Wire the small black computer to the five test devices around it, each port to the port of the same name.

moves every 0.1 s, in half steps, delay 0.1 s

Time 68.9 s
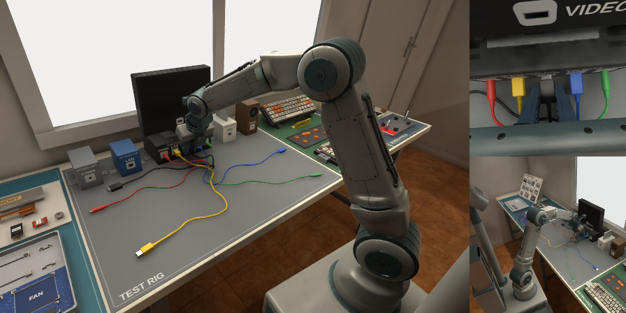C533 R466621434474590535579500561020e543531365

R485498520
R483498521
R484498523
R482500523
R483500521
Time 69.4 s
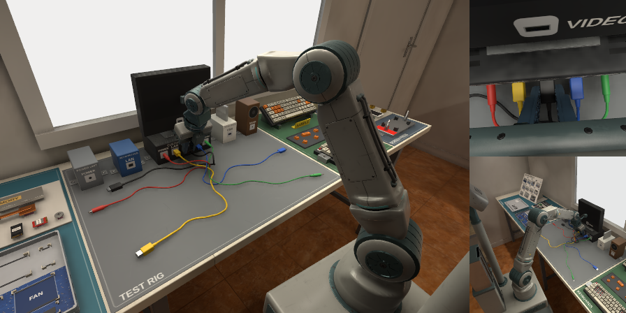C533 R465620435476591533580499561020e541532367

R489500514
R494500507
R499500503
R500500500
R502498499
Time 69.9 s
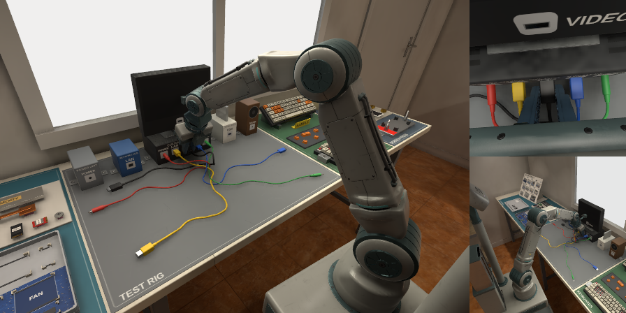C533 R465621435474590535580500561020e542531366

hold
hold
R500498500500500500512
hold
hold
hold
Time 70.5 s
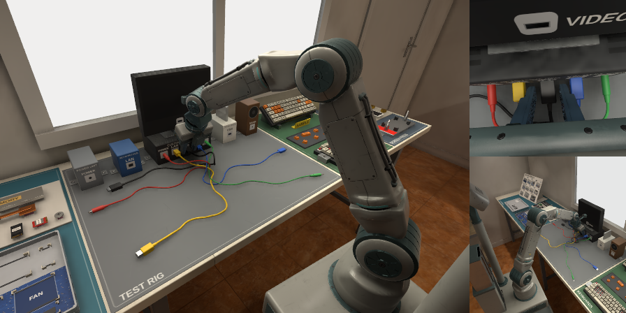C533 R465620435474590535579500561032e543531365

R505486496501508502500
R512456488500520500500
R532440488498534501500
R564444500498550501500
R597464515497560499500
